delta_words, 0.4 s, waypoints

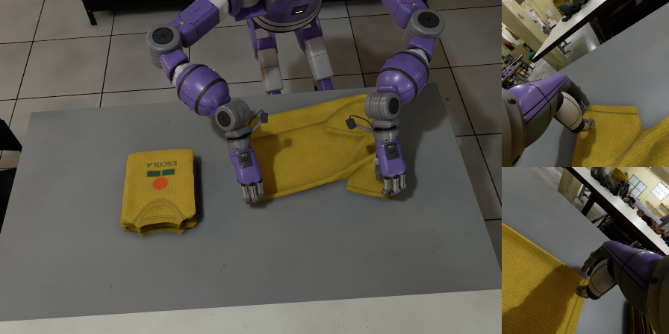R -60 1200 758, 1 100 -2, 26 -3 -96, 31, tips 15 24 125, 21 70 125, 4 70 125, -13 70 122. L 286 1200 762, 1 100 -2, -26 2 96, 31, tips 15 -24 124, 21 -70 125, 4 -70 125, -12 -70 122. Base. Camera 1237, -5 82 57, 100 6 0

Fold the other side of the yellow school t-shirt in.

R left 3 down 16 away 7 tipaway 1 open 1t500500500m500500500 L down 17 away 5 tipaway 0t500500500
